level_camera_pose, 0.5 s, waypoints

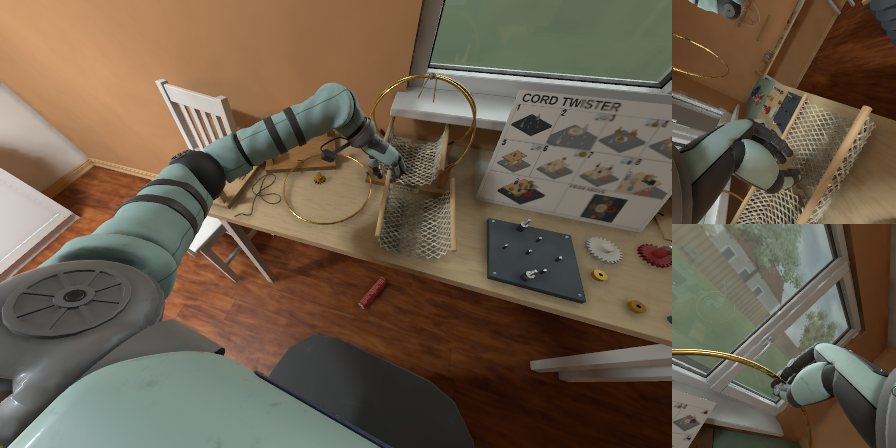R 551 -14 236, 46 78 42, 59 -62 51, 0, tips 11 39 103, 18 42 105, 3 40 104. L 99 414 418, 17 97 15, -90 10 42, 18, tips 13 -25 104, 18 -55 105, 4 -56 105. Base. Head 24 49. Camera 1353, -4 82 56, 100 5 0
R638497309546578542559438551000t500500500i500500500m500500500 L525603354517597515410510542018t500500500i500500500m500500500 B500500500 E500500

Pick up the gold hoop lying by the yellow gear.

R638496309546578542559438551000t503511495i499492497m501496498 L523604358508600496411509545022t500503501i500499500m500499500
